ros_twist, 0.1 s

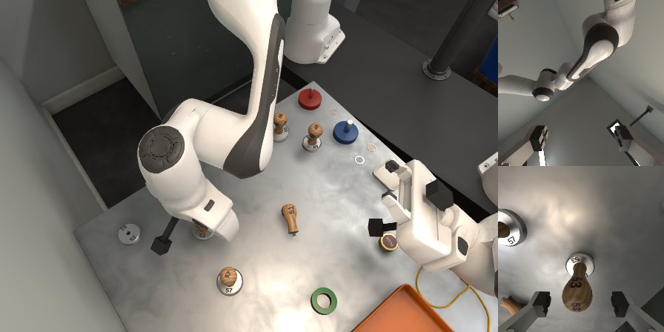R 717 -104 80, -3 4 -100, 22 -97 -5, 70. L 471 143 255, 20 -88 44, 85 38 36, 76. Camera 822 163 796, -33 -34 -88, -71 70 0

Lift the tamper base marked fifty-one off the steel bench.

right_twist: {linear: {x: 0.125, y: -0.114, z: 0.091}, angular: {x: -0.04, y: -0.20, z: -0.03}}
right_gripper: {position: 0.074}
left_twist: {linear: {x: 0.000, y: 0.000, z: 0.000}, angular: {x: -0.41, y: 1.65, z: -0.82}}
left_gripper: {position: 0.076}
